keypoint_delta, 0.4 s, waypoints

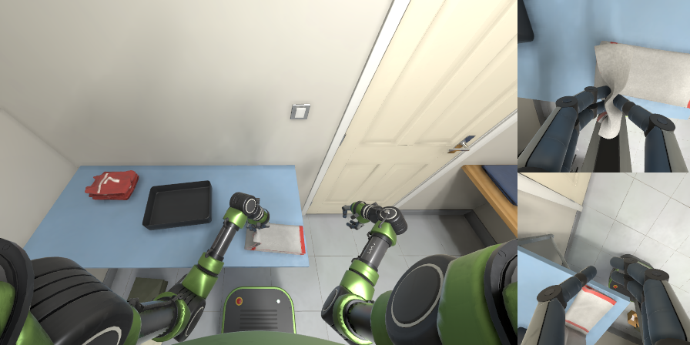R 414 838 339, -5 99 13, 50 14 -86, 19, tips 0 -19 145, 12 17 146, -12 17 147. L -19 837 302, -15 99 1, 99 15 -4, 1, tips 0 20 143, 12 1 145, -12 2 144. Base. Head 0 54. Camera 1820, 0 81 59, 100 0 0

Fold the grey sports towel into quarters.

R500500500502501496498499504t500500500i500500500m500500500 L571506495481497501490496501t500476489i500519489m500518490 B500500500
